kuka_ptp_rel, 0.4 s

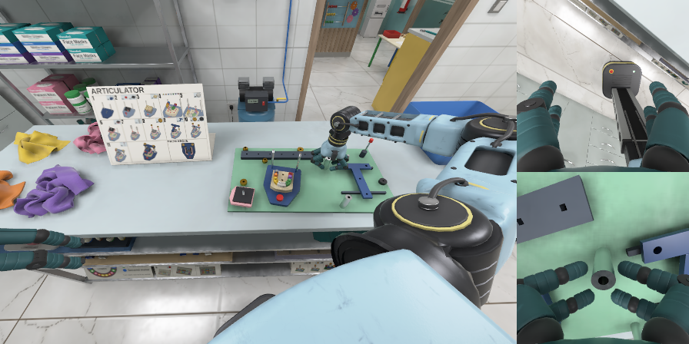R joints 58 92 -79 94 -91 70 -39, 371 -530 32, -1 -1 -100, -75 -66 1, 30, tips 19 -23 109, 19 23 109, -19 17 106, -19 -18 106. L joints 125 65 -100 128 -66 98 -27, 350 216 275, 0 0 -100, 0 -100 0, 112, tips 19 66 131, 19 -66 131, -19 -66 131, -19 66 131. Torso joints 738. Base. Head -33 50. Camera 117 -44 574, 54 -35 -76, -55 -84 0

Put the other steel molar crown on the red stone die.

R: PTP_REL {A1 0.93, A2 1.09, A3 1.37, A4 1.11, A5 0.36, A6 2.26, A7 0.02}
R: GRIP(28.7)
R: SET_thumb({thumb_x 0.0, thumb_y 1.4, thumb_z -0.2})
R: SET_index({index_x 0.0, index_y -2.4, index_z -0.2})
R: SET_middle({middle_x 0.0, middle_y 0.9, middle_z 0.9})
R: SET_ring({ring_x 0.0, ring_y -0.5, ring_z 0.9})
